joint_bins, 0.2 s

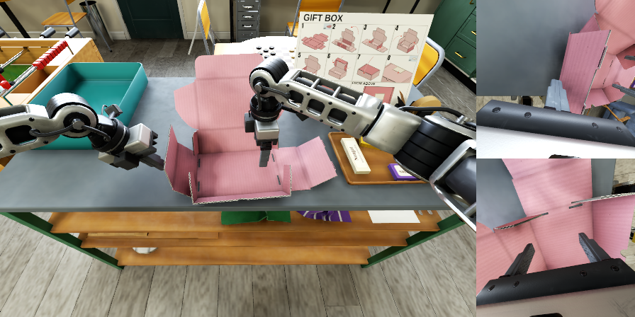R joints 64 17 -72 78 -116 94 141, 490 -60 916, 0 0 -100, -100 -8 0, 87. L joints 66 63 -84 111 -96 54 51, 427 190 928, 17 -41 -89, 5 -90 43, 0. Torso joints 479. Base. Head 0 52. Camera 115 0 1346, 62 0 -78, 0 -100 0

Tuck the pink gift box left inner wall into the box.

134 142 135 151 136 141 133 255 128 129 128 128 129 127 126 0 128 128 128 128 128 128
